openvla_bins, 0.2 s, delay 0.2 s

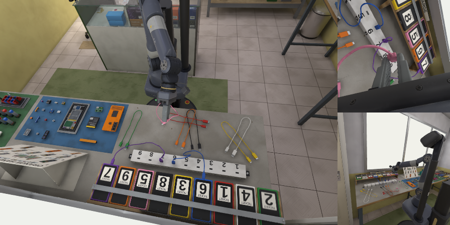R -14 26 786, -10 97 24, -32 19 -93, 15. Base. Camera 908, -8 -54 -84

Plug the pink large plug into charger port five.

146 154 123 123 186 142 0 128 128 128
